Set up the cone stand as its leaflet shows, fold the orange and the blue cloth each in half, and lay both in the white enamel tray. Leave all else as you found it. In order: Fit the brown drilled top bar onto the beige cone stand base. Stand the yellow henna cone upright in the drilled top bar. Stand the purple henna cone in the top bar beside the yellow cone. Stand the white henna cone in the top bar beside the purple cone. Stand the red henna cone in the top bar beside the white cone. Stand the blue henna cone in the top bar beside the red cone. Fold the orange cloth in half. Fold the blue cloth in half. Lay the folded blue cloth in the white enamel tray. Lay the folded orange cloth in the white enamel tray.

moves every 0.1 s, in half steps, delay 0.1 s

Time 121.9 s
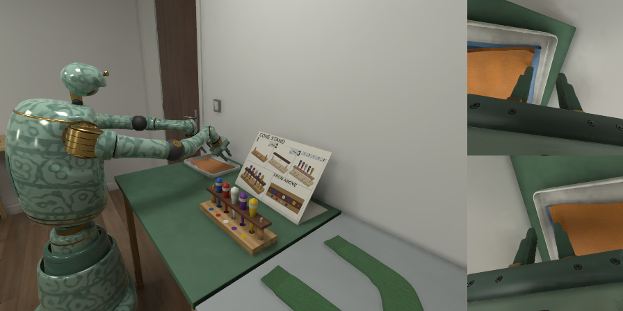C519 R491611564546580538439560448030e435574477 L457611604546580539561440552038e359564581

R424466438474502530500e515490483 L422466442475502531500
R421468438473502531507e509488489 L420468441475504531506
R419470439474504533500e509488492 L419470439475504531500
R420470441475504531506 L419470439474504533506
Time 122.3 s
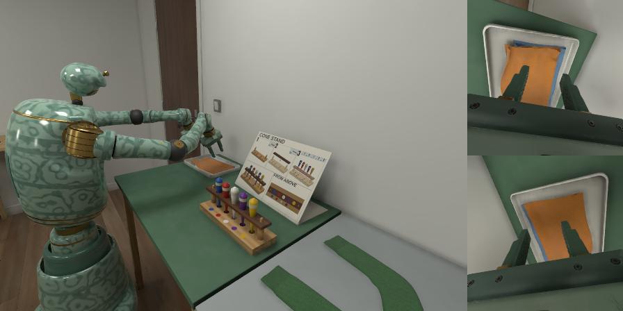C519 R476603552529593524428537442051e439573473 L442602592529593524572462558051e354557587

R422468440475502531500 L419470439474504533500
R426468442474502530503 L423470441475502531503
R438474453478502525500 L437474454481502525500
R456482467484502519500e516452481 L456482467486502519500
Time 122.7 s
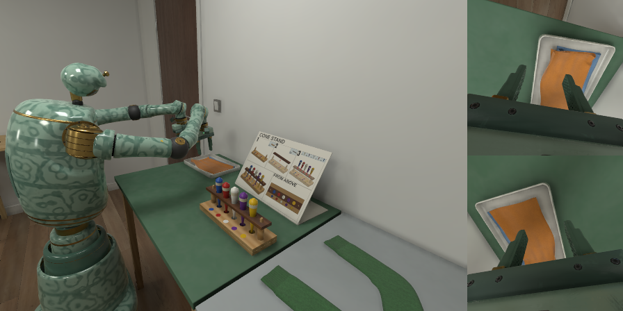C519 R460596540509599507421511439060e442568469 L425596580509599506579489561060e350550591

R475490481e511466488 L476492483
Re504484495 L493496493496500505500
R496500498499500503500
R500500500 L499500498
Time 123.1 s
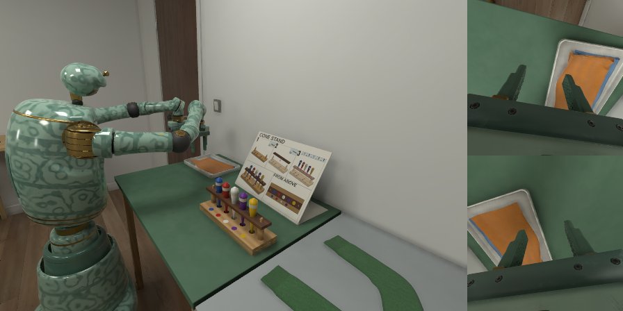C519 R454594535501600500420501440060e444561467 L420593576501600500580499560060e349547591

hold
hold
hold
hold
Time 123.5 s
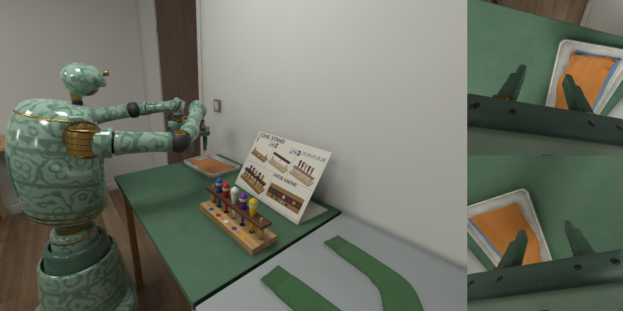C519 R454594535500600500420500440060e444561467 L420593576500600500580500560060e350547591

hold
hold
hold
hold
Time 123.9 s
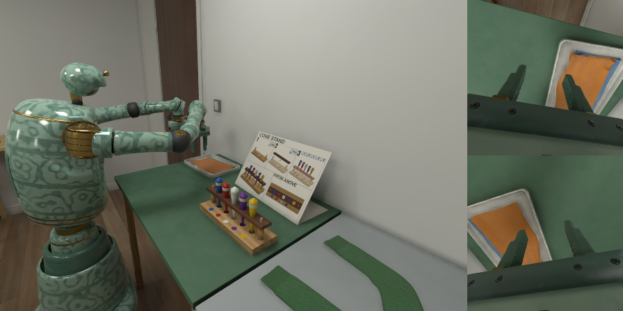C519 R454594535500600500420500440060e444561467 L420593576500600500580500560060e350547591

hold
hold
hold
hold
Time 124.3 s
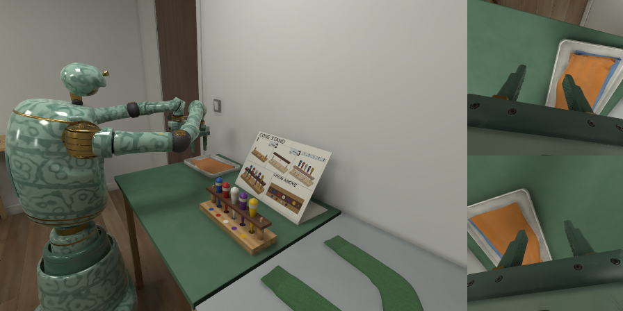C519 R454594535500600500420500440060e444561467 L420593576500600500580500560060e350547591

done
